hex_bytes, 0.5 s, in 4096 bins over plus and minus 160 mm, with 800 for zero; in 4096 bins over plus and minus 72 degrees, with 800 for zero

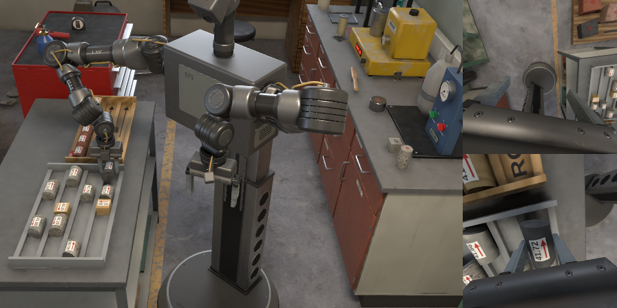R -403 1233 1480, 0 100 0, 100 0 4, 47. L -4 886 972, 0 100 0, -95 0 32, 110. Base. Camera 2128, 3 61 79, 100 -5 0

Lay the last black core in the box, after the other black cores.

CC27265D2800800800BBE800800800800800800000800800800
